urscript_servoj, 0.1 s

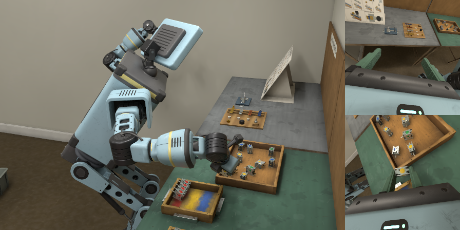R joints 38 92 5 82 -49 88 -54, 460 -528 98, 23 62 -75, 78 -58 -24, 35. L joints 123 132 -47 111 -36 83 -34, 253 513 302, 72 -41 -56, -51 -86 -1, 110. Torso joints 280. Base. Camera 307 -1694 791, -3 92 -38, 100 3 -1
servoj([0.6574, 1.6006, 0.0943, 1.4292, -0.8552, 1.5356, -0.9410]) # right
rq_move(174) # right
servoj([2.1489, 2.2967, -0.8179, 1.9359, -0.6283, 1.4422, -0.5952]) # left
rq_move(0) # left
set_torso([0.280])
set_base([0.000, 0.000, 0.0000])

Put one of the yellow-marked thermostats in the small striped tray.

servoj([0.6046, 1.5958, 0.1349, 1.3274, -0.8152, 1.8115, -1.1260]) # right
rq_move(197) # right
servoj([2.1474, 2.2963, -0.8160, 1.9357, -0.6288, 1.4425, -0.5942]) # left
